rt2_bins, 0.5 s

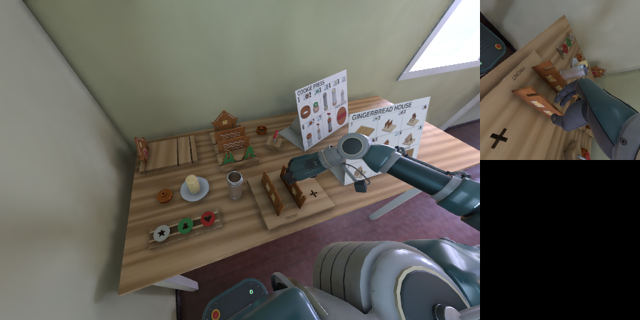R 333 -368 109, 34 -12 -93, 19 98 -5, 23, tips 15 27 125, 23 65 125, 6 65 125, -10 40 66, -21 39 59. Base. Head -26 49. Camera 120 -40 599, 59 -29 -75, -44 -90 0

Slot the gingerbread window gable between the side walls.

0 199 107 164 131 124 47 192 128 128 128 128 128 128 128 128 128 128 128 128 128 128 128 128 128 128 128 128
